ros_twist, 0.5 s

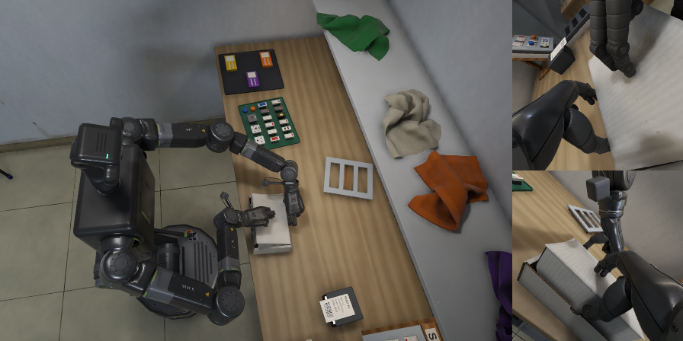R 456 2 907, 22 5 -97, 95 22 23, 63, tips 16 8 125, 24 87 126, 6 86 125, -10 41 62, -21 40 56. L 585 29 861, 7 -1 -100, -7 100 -1, 72, tips 15 -3 124, 24 -90 125, 7 -90 125, -10 -41 66, -22 -39 59. Base. Camera 336 -469 2234, 9 46 -88, 99 -12 3

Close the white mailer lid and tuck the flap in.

right_twist: {linear: {x: -0.014, y: -0.001, z: -0.011}, angular: {x: 0.00, y: -0.02, z: 0.02}}
right_gripper: {position: 0.063}
right_thumb: {thumb_x: 0.003, thumb_y: -0.015, thumb_z: 0.000}
right_index: {index_x: 0.000, index_y: 0.006, index_z: 0.000}
right_middle: {middle_x: 0.000, middle_y: 0.008, middle_z: -0.001}
right_ring: {ring_x: 0.000, ring_y: 0.000, ring_z: 0.000}
right_little: {little_x: 0.000, little_y: 0.000, little_z: 0.000}
left_twist: {linear: {x: 0.000, y: 0.000, z: 0.000}, angular: {x: 0.00, y: 0.00, z: 0.00}}
left_gripper: {position: 0.073}
left_thumb: {thumb_x: 0.000, thumb_y: 0.001, thumb_z: 0.003}
left_index: {index_x: 0.000, index_y: 0.000, index_z: 0.000}
left_middle: {middle_x: 0.000, middle_y: 0.000, middle_z: 0.000}
left_ring: {ring_x: 0.000, ring_y: 0.000, ring_z: 0.000}
left_little: {little_x: 0.000, little_y: 0.000, little_z: 0.000}
cmd_vel: {linear: {x: 0.000, y: 0.000}, angular: {z: 0.000}}
